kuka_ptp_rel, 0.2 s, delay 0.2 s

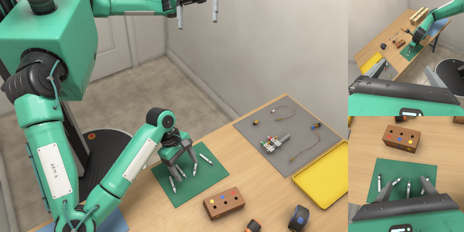R joints 29 51 -37 129 -150 108 84, 510 -338 54, 40 -32 -86, -62 -78 0, 78. L joints 76 23 -38 105 -83 89 -40, 536 2 400, 3 -76 -65, -88 29 -38, 110. Torso joints 583. Camera 483 -776 842, -2 65 -76, 100 2 -1

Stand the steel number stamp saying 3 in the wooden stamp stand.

R: PTP_REL {A1 4.28, A2 0.34, A3 -2.80, A4 -3.69, A5 7.61, A6 0.01, A7 6.89}
R: GRIP(57.0)
L: PTP_REL {A1 -0.07, A2 0.03, A3 -0.01, A4 0.07, A5 -0.04, A6 -0.04, A7 -0.01}
